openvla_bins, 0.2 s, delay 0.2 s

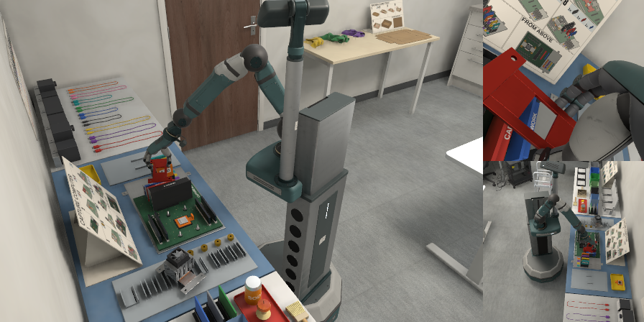R -338 19 1578, 0 79 61, -98 11 -15, 50, tips 16 13 124, 24 78 125, 7 78 125. Base. Camera 1064, -1 -82 -57

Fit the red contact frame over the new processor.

147 147 100 127 114 118 95 128 128 128 128 128 128 128 128 128 128 128 128
